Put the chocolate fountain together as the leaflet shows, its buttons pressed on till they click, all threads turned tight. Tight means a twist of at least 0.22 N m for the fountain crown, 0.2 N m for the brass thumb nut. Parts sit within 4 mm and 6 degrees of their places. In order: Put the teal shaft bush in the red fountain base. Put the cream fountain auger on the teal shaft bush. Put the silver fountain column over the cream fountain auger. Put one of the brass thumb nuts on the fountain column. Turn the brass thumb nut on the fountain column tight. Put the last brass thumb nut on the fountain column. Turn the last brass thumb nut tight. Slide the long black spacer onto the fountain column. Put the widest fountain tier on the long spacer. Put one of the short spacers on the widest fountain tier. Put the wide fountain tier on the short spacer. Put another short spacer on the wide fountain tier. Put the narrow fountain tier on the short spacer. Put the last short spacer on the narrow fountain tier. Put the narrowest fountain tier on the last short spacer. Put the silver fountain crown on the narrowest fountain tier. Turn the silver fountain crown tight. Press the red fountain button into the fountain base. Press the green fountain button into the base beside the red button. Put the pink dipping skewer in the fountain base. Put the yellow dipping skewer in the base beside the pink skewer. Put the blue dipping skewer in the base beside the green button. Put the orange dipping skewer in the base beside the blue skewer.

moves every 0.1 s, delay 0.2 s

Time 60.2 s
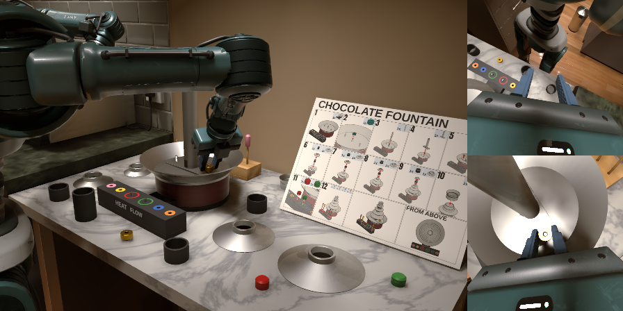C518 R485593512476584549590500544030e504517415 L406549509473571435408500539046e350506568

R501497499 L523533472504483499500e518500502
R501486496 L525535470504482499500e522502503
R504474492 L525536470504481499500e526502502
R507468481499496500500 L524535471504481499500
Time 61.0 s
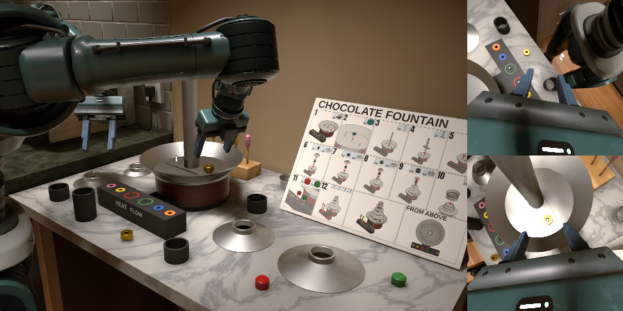C518 R489578498473585545585500552070e505510401 L427578484507579439401500488046e375506568

R512490455498486499500 L520530475503484500500e546516486
R512491455498486499500 L520530476503484501500e533542491
R514492451497485498500e497500482 L522531476503483501500e528555489
R516492449497485498500e492499466 L520527479503485500500
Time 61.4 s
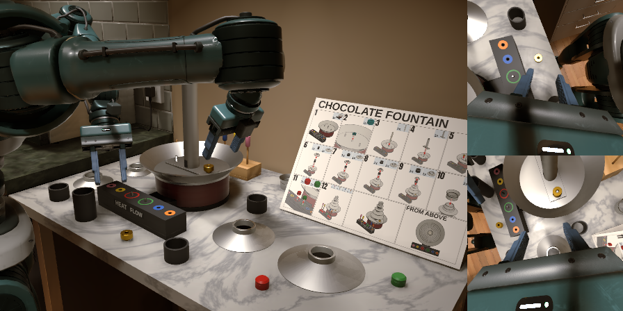C518 R495572478466587536573500569070e504510384 L435592472519582447406499465046e395514562

R517492447498485498500e490498465 L516520484502488500500
R516492448498485498500 L509512491502493500500
R515492451498485497500 L504505497501497500500
R513494460498488498500 L501501500
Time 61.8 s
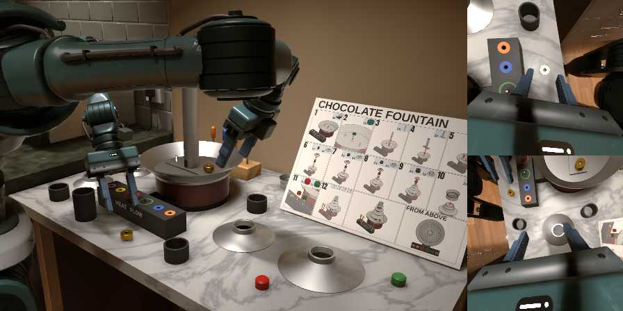C518 R502569455462589525555500584070e500509370 L442601464527584453414500449046e403529557

R510496470498491498500
R507498482499495499500
hold
hold
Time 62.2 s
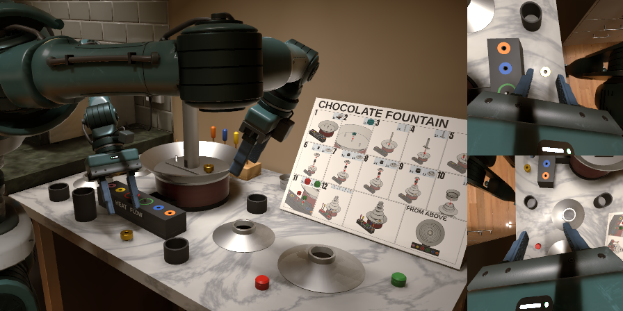C518 R506567441462591519543499590070e496510362 L442601464528584454414500449046e403530557

hold
hold
L500510496500500500490
L501519492
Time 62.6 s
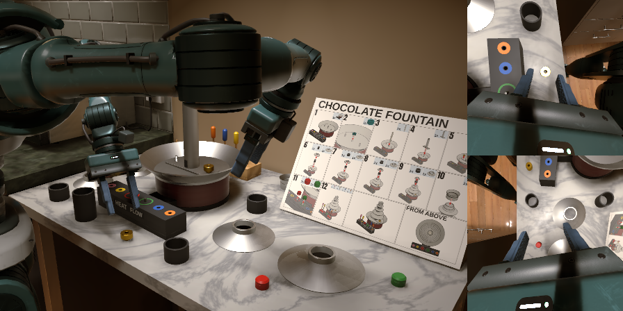C518 R506567441462591518543500590070e496510362 L442601464528584454414500449046e403530557

L502523491
L503523493
L503520494
L502516496500500499500
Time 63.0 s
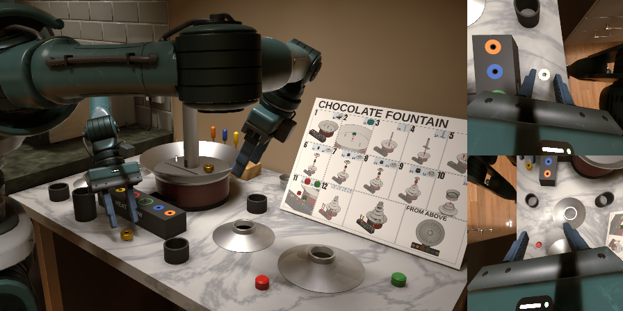C518 R506567441462591518543500590070e496510362 L443611461528584453414500449036e405539553

L501509498e502504497
Le502499499
hold
hold
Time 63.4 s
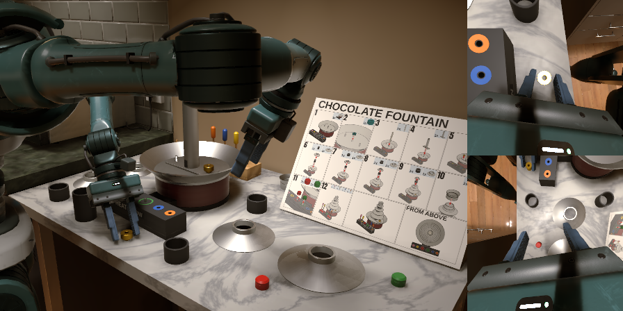C518 R506567441462591518543500590070e496510362 L443615460528584453414500449036e405542552

L500500500500500500464
hold
hold
hold
L500498500
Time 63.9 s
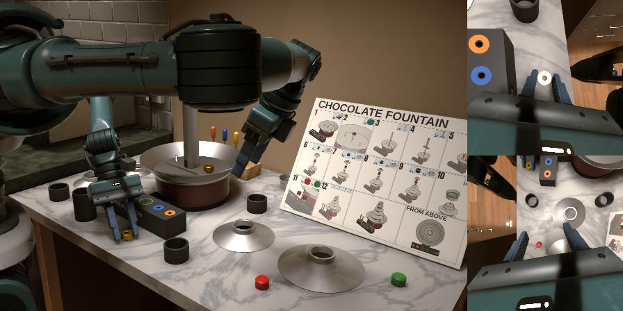C518 R506567441462591518543500590070e496510362 L444615460528584453414500449026e405542552

L500486501
L500472504
L498462511
L497458519e489460517
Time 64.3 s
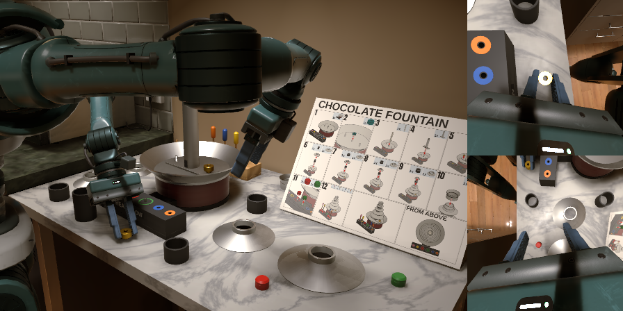C518 R506567441462591518543500590070e496510362 L443611460528584453414500449025e405538553

L498457524499499500500e483455518
L499459528499498500500e477456516
L501464533499498500500
L504470538499498500500
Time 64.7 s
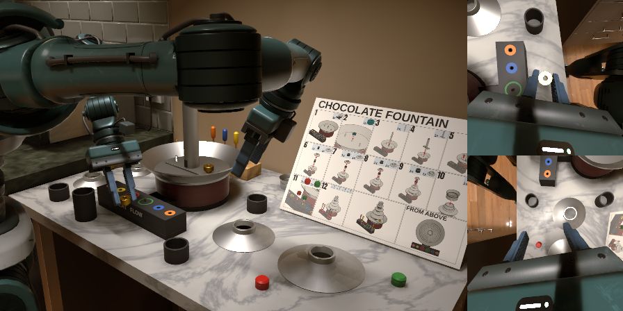C518 R506567441462591518543500590070e496510362 L442593469529584453415500448025e397519561

L507478544499498499500
L510487547499497499500
L511493548499496500500
L512496548499496500500
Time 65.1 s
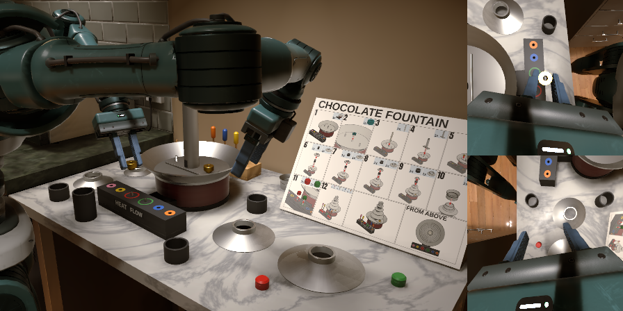C518 R506567441462591518543500590070e496510362 L445581487532583453417501445025e380509567

L514498549500495500500
L516501549500494500500e484504502
L520503547501494500500e494502501
L523505544502493501500
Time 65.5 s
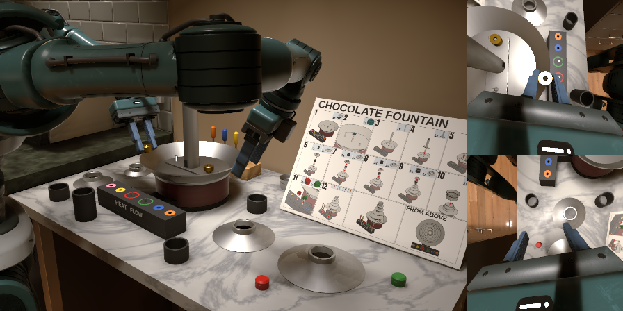C518 R506567441462591518543500590070e496510362 L450579506535582454420500439025e371510569

L524508538502492501500
L523510530502493501500
L515514517501496501500
L506516506
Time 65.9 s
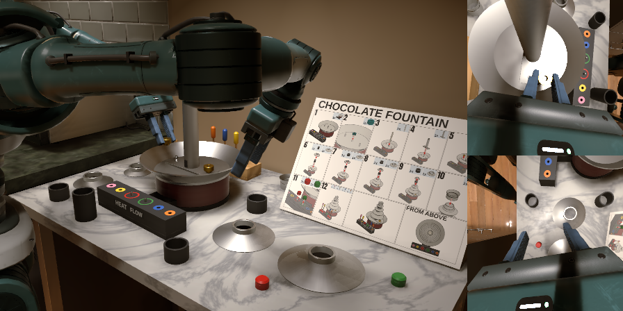C518 R506567441462591518543500590070e496510362 L460581525538583459427500431025e371512569

L501511501500499500500
hold
hold
hold
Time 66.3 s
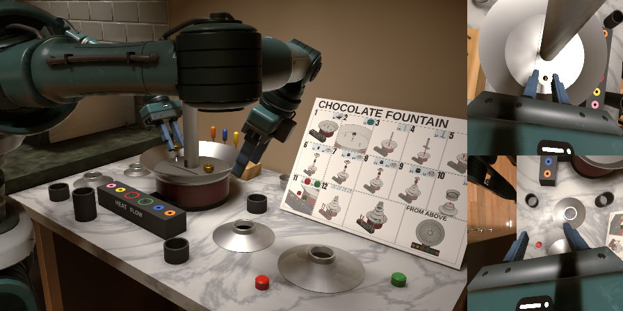C518 R506567441462591518543500590070e496510362 L465587530539584462430500428025e374515569

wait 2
L501502500
L501505500
L501506500
L501506500
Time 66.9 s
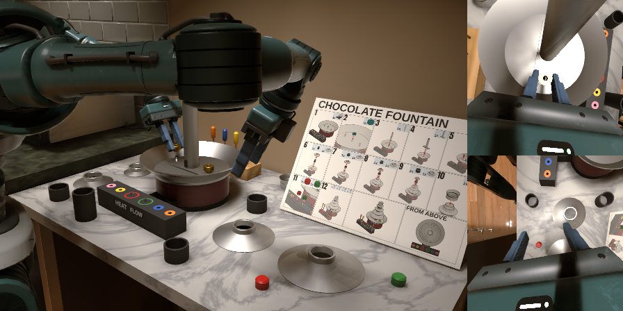C518 R506567441462591518543500590070e496510362 L465587529539584462430500428025e375515569

L500507500
L500508500
L500506500
hold
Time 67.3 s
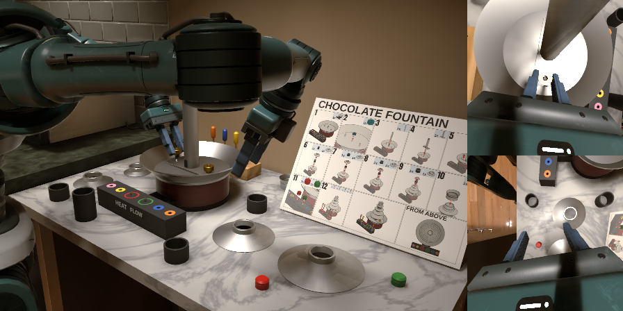C518 R506567441462591518543500590070e496510362 L465590529539584462430500429025e375517569

hold
L500502500
L499499500
L499498500
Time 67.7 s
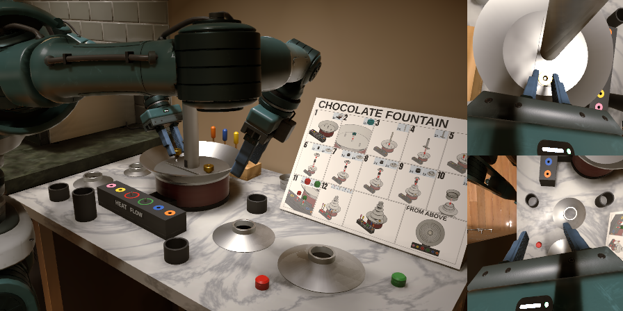C518 R506567441462591518543500590070e496510362 L465590529540583461430500428025e375517569

L499497499
hold
hold
hold
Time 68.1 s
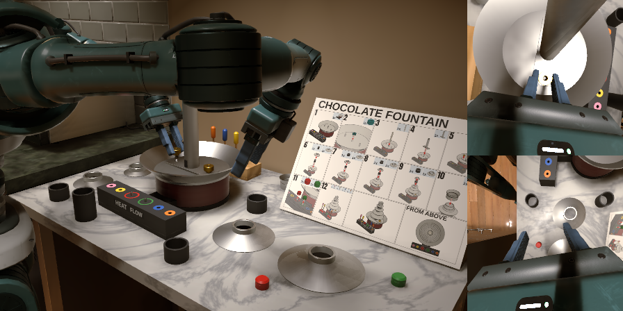C518 R506567441462591518543500590070e496510362 L465589529539584462430500428025e375516569

L500501500
L501501500
L501503500
L500504500
L499505500
L500505500e503499500
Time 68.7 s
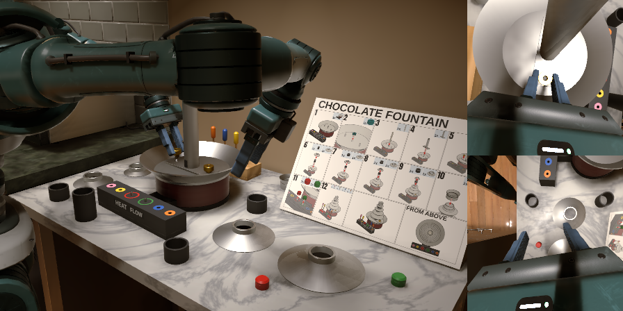C518 R506567441462591518543500590070e496510362 L465590529539584462430500428025e375517569

L500503500
hold
hold
hold
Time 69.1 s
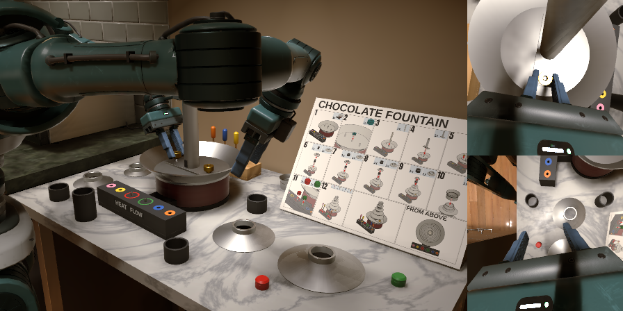C518 R506567441462591518543500590070e496510362 L465592529539584462430500428025e376517568

L500500500500500500510
L500500500500500500507
hold
hold
hold
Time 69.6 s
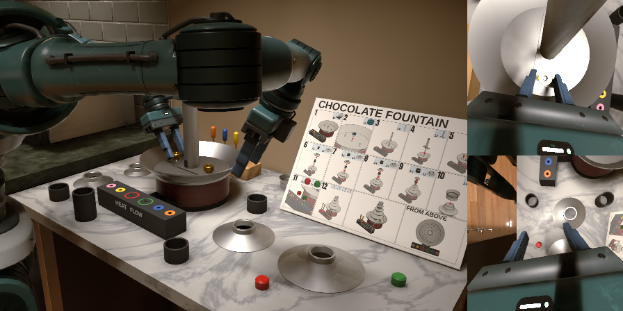C518 R506567441462591518543500590070e496510362 L465592529539584462430500428032e376517568

L500499500
L497498503501500500500
L491498508
L489500507
L492500500
